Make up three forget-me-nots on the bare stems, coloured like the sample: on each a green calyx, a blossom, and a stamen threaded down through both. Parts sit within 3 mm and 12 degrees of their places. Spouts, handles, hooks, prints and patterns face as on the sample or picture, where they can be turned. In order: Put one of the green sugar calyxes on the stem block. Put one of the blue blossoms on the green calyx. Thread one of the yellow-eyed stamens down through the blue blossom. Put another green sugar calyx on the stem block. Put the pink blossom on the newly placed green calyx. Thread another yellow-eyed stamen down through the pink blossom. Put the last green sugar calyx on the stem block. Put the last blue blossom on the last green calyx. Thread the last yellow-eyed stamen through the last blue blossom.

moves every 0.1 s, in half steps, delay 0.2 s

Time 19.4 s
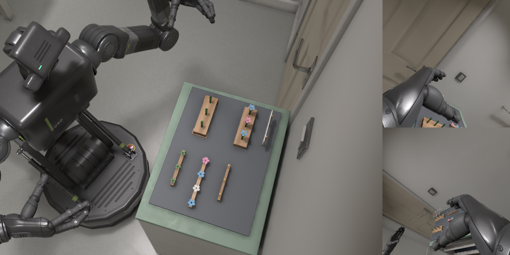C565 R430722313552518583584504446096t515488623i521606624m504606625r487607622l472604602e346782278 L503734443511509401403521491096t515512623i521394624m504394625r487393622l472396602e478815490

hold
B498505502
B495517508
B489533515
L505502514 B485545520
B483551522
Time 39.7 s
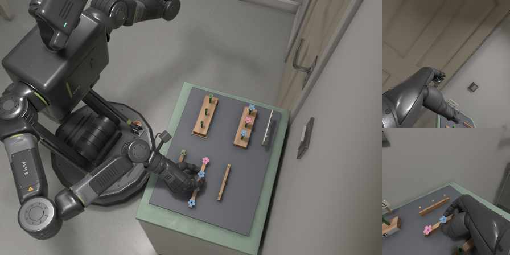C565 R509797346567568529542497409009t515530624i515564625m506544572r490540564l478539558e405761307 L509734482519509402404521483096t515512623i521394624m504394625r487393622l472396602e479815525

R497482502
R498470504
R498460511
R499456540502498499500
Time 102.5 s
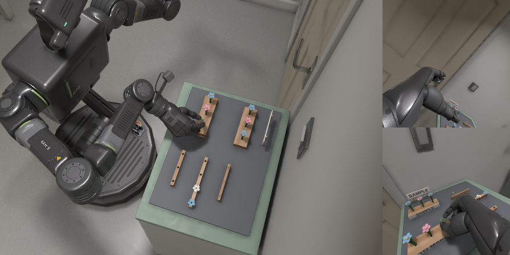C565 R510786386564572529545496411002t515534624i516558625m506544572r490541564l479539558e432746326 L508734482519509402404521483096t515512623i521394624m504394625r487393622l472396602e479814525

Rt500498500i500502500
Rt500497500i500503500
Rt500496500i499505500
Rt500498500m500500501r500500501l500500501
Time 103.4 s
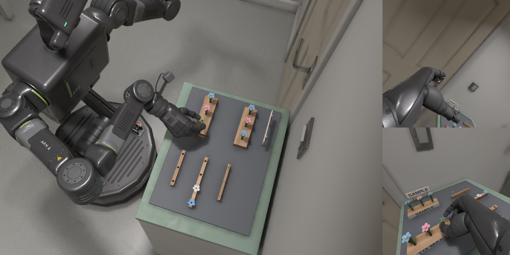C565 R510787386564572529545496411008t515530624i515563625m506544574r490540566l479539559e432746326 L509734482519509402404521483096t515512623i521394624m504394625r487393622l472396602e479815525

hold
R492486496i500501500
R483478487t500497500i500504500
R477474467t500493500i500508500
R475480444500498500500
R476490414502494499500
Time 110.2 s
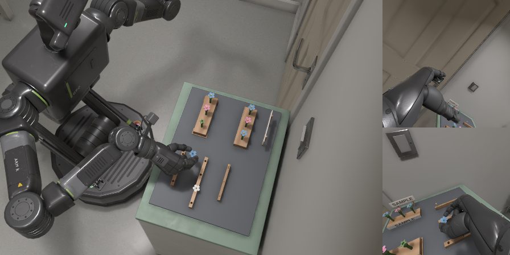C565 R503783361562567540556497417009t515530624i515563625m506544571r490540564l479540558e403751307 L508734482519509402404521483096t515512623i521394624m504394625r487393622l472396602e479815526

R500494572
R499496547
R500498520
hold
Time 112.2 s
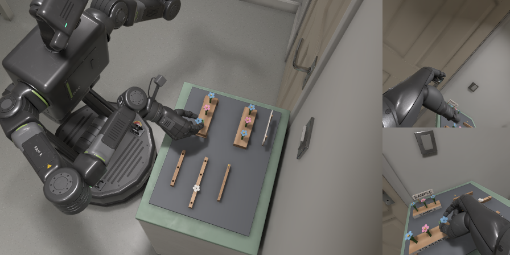C565 R509782385563568537554495416009t515530624i515563625m506544571r490540564l479540558e426746321 L509735482519509402404521483096t515512623i521394624m504394625r487393622l472396602e479815526

R499508498
R496508498
R497506500
hold
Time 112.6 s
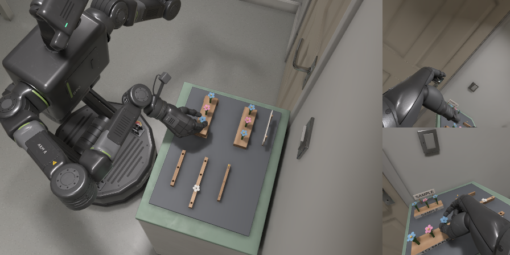C565 R511783387564568536554494416009t515530624i515563625m506544571r490540564l479540558e428747323 L508734481519509402404521483096t515512623i521394624m504394625r487393622l472396602e479814526

hold
R499498498
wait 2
R497502500
R497504500t499502500
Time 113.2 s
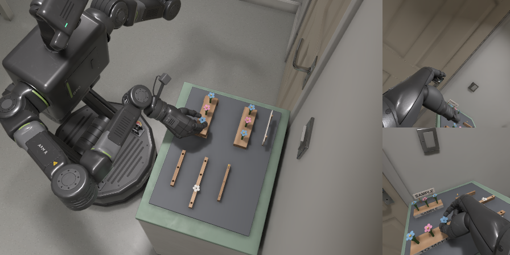C565 R511784387564568536554494416009t515530624i515563625m506544571r490540564l479540558e428747323 L508734482519509402404521483096t515512623i521394624m504394625r487393622l472396602e479814526

R497504500t500501500i500499500
Rt500499500i500501500
Ri500502500
Rt500498500i500502500
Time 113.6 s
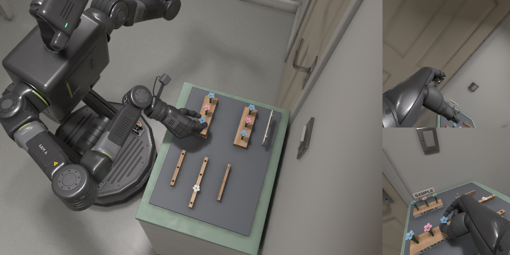C565 R511785387564568536554494416009t515529624i515563625m506544571r490540564l479540558e429748323 L509734482519509402404521483096t515512623i521394624m504394625r487393622l472396602e479815526

Rt501497500i500503500
Rt501496500i500504500m500500501r500500501
Rt500497500i500504500m500500502l500500501
Rr500500502
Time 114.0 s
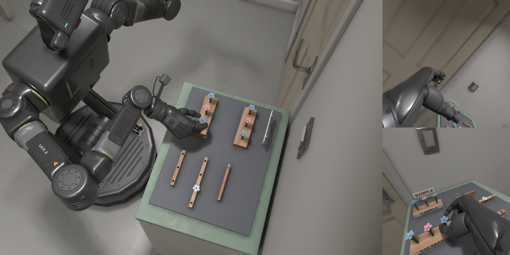C565 R511785387564568536554494416013t515527624i516566625m506544571r490540564l479540558e429748323 L509734482519509402404521483096t515512623i521394624m504394625r487393622l472396602e479815526

Rm500500502
Rt500499500l500499501
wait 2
R491488494
R485480486
R493476466t500502500i500498500m500500499
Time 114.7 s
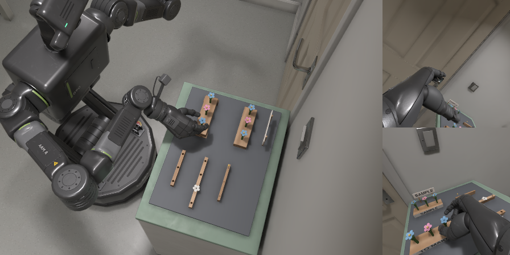C565 R511785387564568536554494416017t515524624i516570625m507543574r490540566l478539559e429748323 L509734482519509402404521483096t515512623i521394624m504394625r487393622l472396602e479814526

R506484444502498499500t500501500i500499500m499500500e460492472
R525496418504498499500t500502500i500498500m500500499e450508462
R539508400506496498500t499500500i499500500m500500501e449524460
R548520392507496500500e454534464
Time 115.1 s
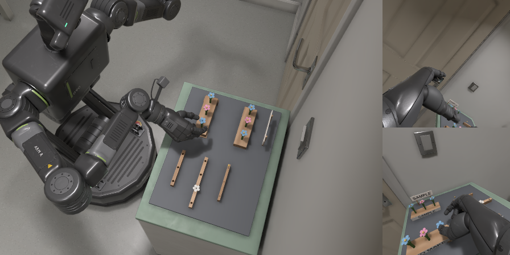C565 R510782381564568536554494416016t515525624i516569625m506543574r490540566l478539559e424747319 L508734482519509402404521483096t515512623i521394624m504394625r487393622l472396602e479814526

R549526393507496500500e462532471
R547526400506498498500e473530480
R541526409506498498500e480526485
R528520433506498498500e490516493
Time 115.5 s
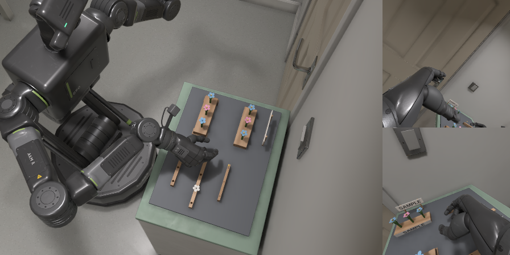C565 R519785362563567541556498417016t515525624i515569625m506543574r490540566l478539559e415751312 L508734481519509402404521483096t515512623i521394624m504394625r487393622l472396602e479815526

R519512454e495510496
R508506480
R501502492
R497498500
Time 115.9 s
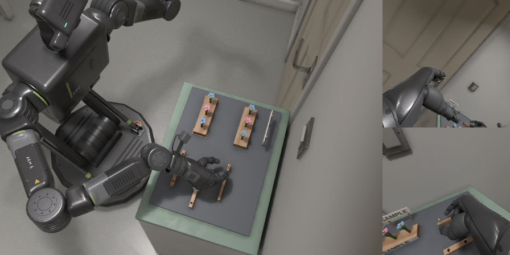C565 R526789349563564544557500418016t515525624i515569625m506543574r490540566l478539559e412755310 L509735481519509402404521483096t515512623i521394624m504394625r487393622l472396602e479815525

hold
hold
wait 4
R502500503t500505500i500495500
R509504509
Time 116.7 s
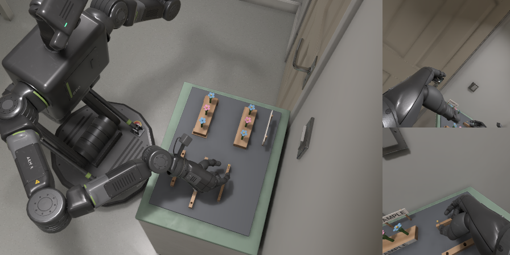C565 R526790348563564544557500418016t515525624i515569625m506543574r490540566l478539559e412756310 L509735482519509402404521483096t515512623i521394624m504394625r487393622l472396602e479815525

R515510514i500494500
R518512514t500504500i500495500
R517512513t500502499i500497499m500500499
R514508510t500502499i500497499m500500498r500500499l501500499
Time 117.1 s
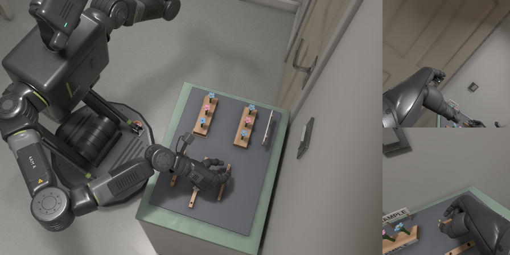C565 R528791350563564544557500418008t515530624i515563626m506543574r490540566l478539559e414756311 L509735482519509402404521483096t515512623i521394624m504394625r487393622l472396602e479815525

R506504505t500499500i500499500m499500500r500500501l501500500
Rt500501500i500498500m500500499r500500499l500500499
Rm500500499
Rt500500501i500499500m500500501r500500501l500500501
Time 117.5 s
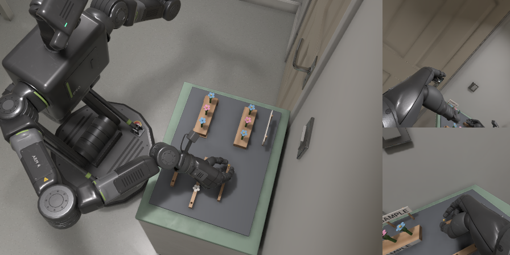C565 R531793352563564544557500418004t515532624i516559625m506543573r490540565l479539559e418758313 L509735481519509402404521483096t515512623i521394624m504394625r487393622l472396602e479815525

Rt500503501i500497501r500500501
hold
Rt500505500
Rt501504499i501496499m500500499r500500499l500500499
Rt500503500i500500499m500501500r499500500l500501500
Rm500501500
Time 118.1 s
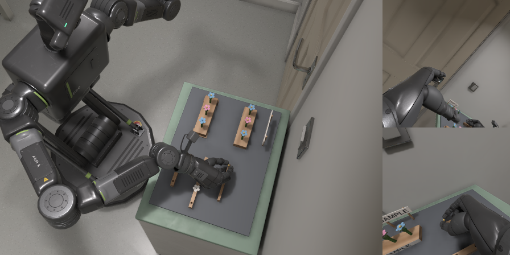C565 R531793352563564544557500418000t515535625i516556626m506543574r490540566l479539560e417758313 L509735481519509402404521483096t515512623i521394624m504394625r487393622l472396602e479815525

Rm500500501r500500501
hold
Ri500499500l500499500
hold
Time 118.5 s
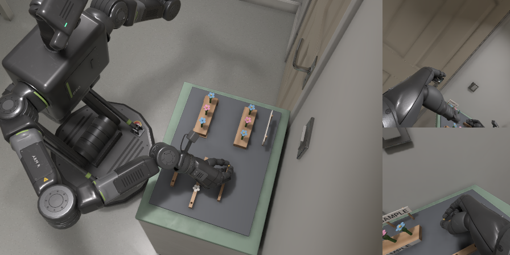C565 R531793351563564544557500418000t515537625i516557625m506544574r490540566l478540560e417758313 L509735481519509402404521483096t515512623i521394624m504394625r487393622l472396602e479815525

Rt500501499
hold
hold
Ri500498500
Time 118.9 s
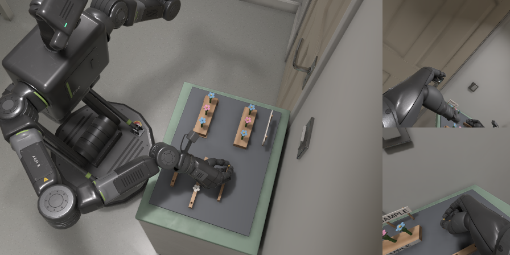C565 R531793351563564544557500418000t515538625i516557626m506544575r490540566l478539560e417758313 L509735481519509402404521483096t515512623i521394624m504394625r487393622l472396602e479815525

hold
R497494500
R497484500
R497472500t499501500
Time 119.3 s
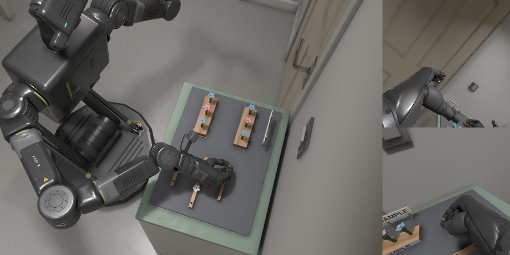C565 R531793351563564544557500418000t515538624i516556626m506544575r490540566l478539560e417758313 L509735481519509402404521483096t515512623i521394624m504394625r487393622l472396602e479815525

R497464500
R497458502
R494450509498500501500t500501500
R491450521495498506500
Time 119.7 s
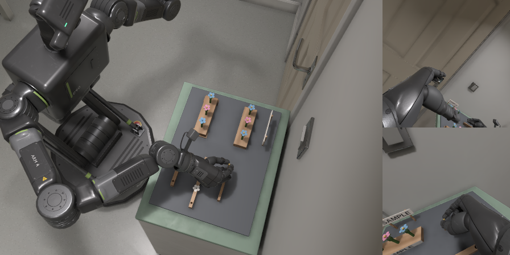C565 R531789352563564544557500418000t514537624i516556626m506544575r490540566l478539560e417756313 L509735481519509402404521483096t515512623i521394624m504394625r487393622l472396602e479815525

R489456533486496518500
R487468544478494528500t501501500
R484474553476494532500e538432546
R480478558476494532500i500498499e534434552
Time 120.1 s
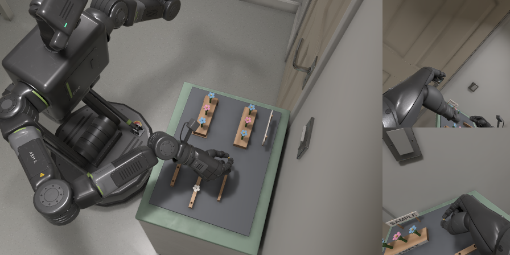C565 R530781355559569542558500419000t514537625i516556626m506544575r490540566l478539560e418749315 L509734481519509402404521483096t515512623i521394624m504394625r487393622l472396602e479815525

R479480560476494532500
R480482558475494530500t500502499i500499499
R482488557476496532500
R485488555474496533500
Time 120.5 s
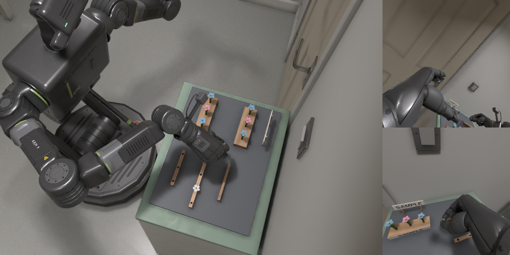C565 R526777365542585531561499421000t515537625i516555625m506544575r490540566l478539560e425736324 L509734482519509402404521483096t515512623i521394624m504394625r487393622l472396602e479814525

R484488553474494533500
R483490549478494528500
R485492538484496522500
R490494524489498513500
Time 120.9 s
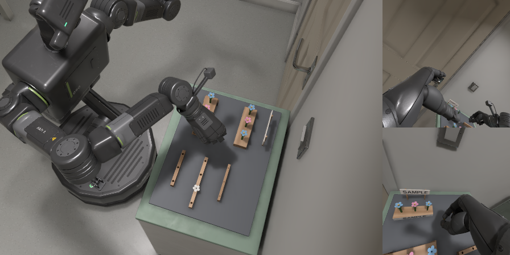C565 R523776375521596517564500423000t515538624i516556625m506544575r490540566l478539560e433729337 L509735482519509402404521483096t515512623i521394624m504394625r487393622l472396602e479815525

hold
R497498502
R497498500500500500500
R497498500
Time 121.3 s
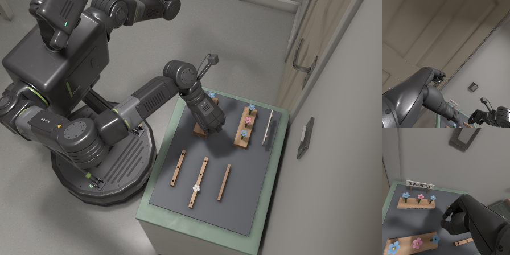C565 R520775381511599509566500425000t515538624i516556625m506544575r490540566l478539560e437726344 L509735482519509402404521483096t515512623i521394624m504394625r487393622l472396602e479814525

hold
Ri500498500
hold
hold
hold
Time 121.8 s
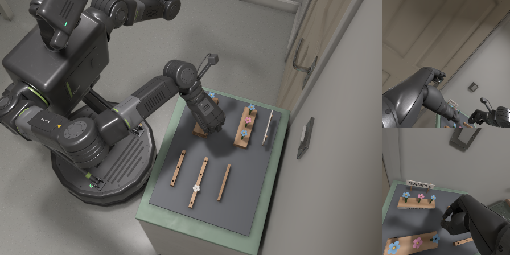C565 R520775381511599509566500425000t515538624i516556625m506544575r490540566l478539560e437726344 L509734482519509402404521483096t515512623i521394624m504394625r487393622l472396602e479814525

hold
hold
R494496499505500494500t500501501
R490496500511500487500
R484494502518500480500t501501500
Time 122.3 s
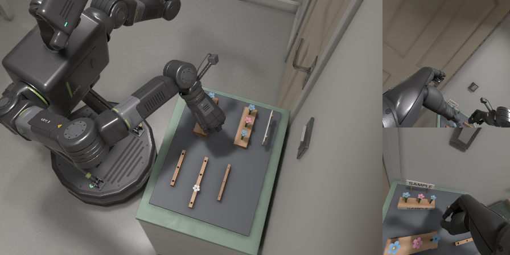C565 R520775381511599509566500425000t515538624i516556626m506544575r490540566l478539560e437726344 L509735482519509402404521483096t515512623i521394624m504394625r487393622l472396602e479814525

R479494505523500474500
R477492506525500470500t501500500
R477494506525500470500t500501499
R477494506525500470500t500502499
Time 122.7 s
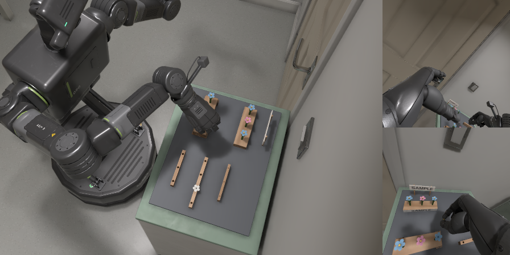C565 R518774382524595521566500424000t515537625i516556626m506544575r490540566l478539560e433727338 L509734481519509402404521483096t515512623i521394624m504394625r487393622l472396602e479814525

R476496507525500470500i500499500
R476498507525500470500
R476498507526500471500
R479500508526498471500i500499499
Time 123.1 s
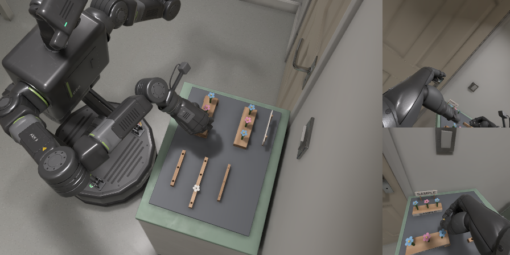C565 R515773384543583535565499424000t515538624i516556626m506544575r490540566l478539560e426731328 L509734482519509402404521483096t515512623i521394624m504394625r487393622l472396602e479815525

R480500507525498473500
R483506504518500480500
R490508503511500487500
R496510501
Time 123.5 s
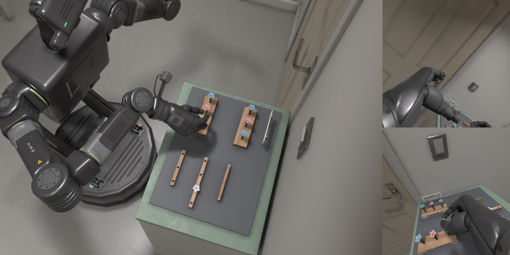C565 R512773386556567548566499425000t515538624i516556625m506544575r490540566l478539560e421738320 L508734481519509402404521483096t515512623i521394624m504394625r487393622l472396602e479815525

R497512500
R497512500e500498500
R497512500t499502500e503502500
R497512500e503504500
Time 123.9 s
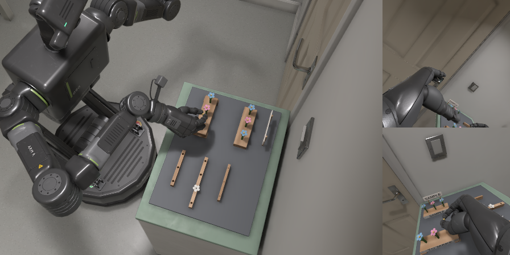C565 R511775387559564550566499425000t515538624i516556625m506544575r490540566l478539560e420742318 L509735482519509402404521483096t515512623i521394624m504394625r487393622l472396602e479815525

R499518498t499502499
R499518498
R497528500t500501499
R497526500
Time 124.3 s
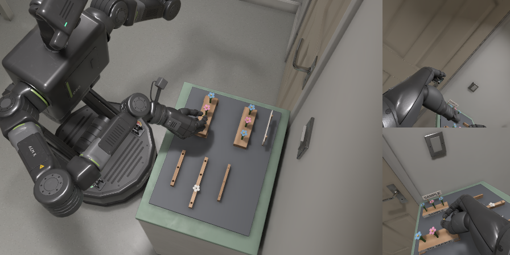C565 R511777387559564550566499425000t514538624i516556625m506544575r490540566l478539560e420742318 L509734482519509402404521483096t515512623i521394624m504394625r487393622l472396602e479814526

R499522498
hold
R497504500t501497500i500502500
R497498500t501494500i500505500
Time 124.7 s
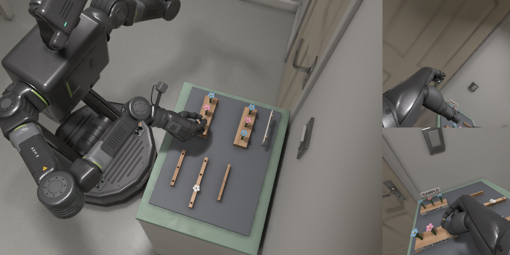C565 R511783386558564550566499425000t514538624i516556625m506544575r490540566l478539560e421746318 L509735481519509402404521483096t515512623i521394624m504394625r487393622l472396602e479815525

Rt501494500i499506500
Ri499504500
Rt500499500
hold
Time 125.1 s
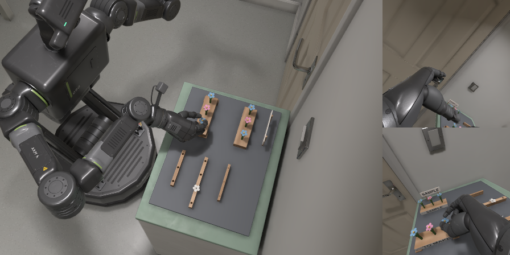C565 R511783387558564550566499424005t515533624i516561625m506544575r490540566l478539560e421746318 L508734482519509402404521483096t515512623i521394624m504394625r487393622l472396602e479815525

hold
R492490496
R486482488t500496500i500504500
R477472477t500492500i500508500
R471466467
R462458451
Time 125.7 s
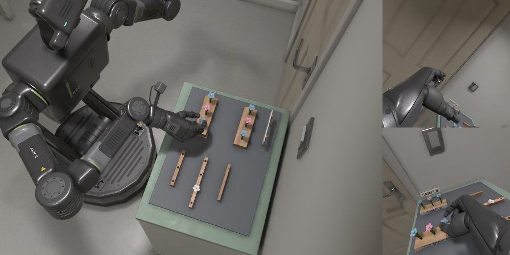C565 R510781385558564550566499425008t515530624i516563625m506544575r490540566l478539560e420746317 L509735482519509402404521483096t515512623i521394624m504394625r487393622l472396602e479815525

R455454437e421478465
R453454431e413480468
R457458437e417488471
R469470453e439494480
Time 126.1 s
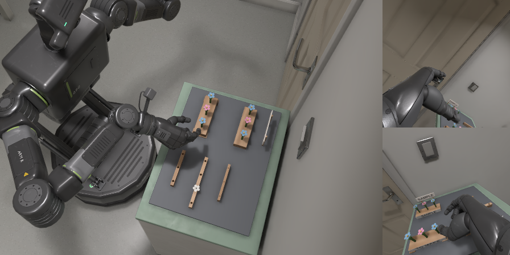C565 R503774376559564550566499424017t515524624i516569625m506544575r490540566l478539560e409743312 L509734481519509402404521483096t515512623i521394624m504394625r487393622l472396602e479815525

R481480470
R490488485
hold
hold
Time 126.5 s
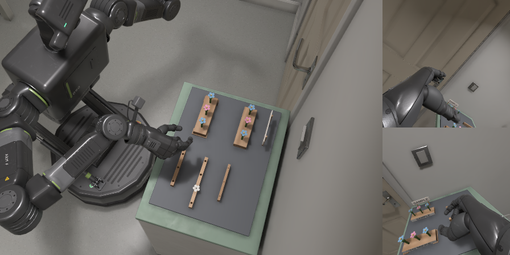C565 R497768368559564550566499425017t515524624i516569625m506544575r490540566l478539560e397741308 L508734482519509402404521483096t515512623i521394624m504394625r487393622l472396602e479815525

hold
hold
hold
hold
R500500497
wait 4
